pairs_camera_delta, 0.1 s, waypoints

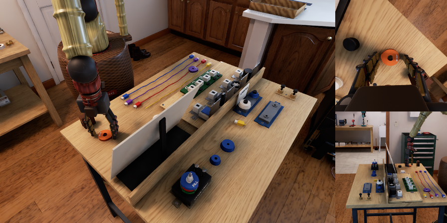R -243 79 782, 0 73 69, -100 -2 2, 72. Base. Camera 612, -1 -73 -68

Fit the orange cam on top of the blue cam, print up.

position x=+0 y=+0 z=+0 | base forward=+0 left=+0 turn_left=+0.0
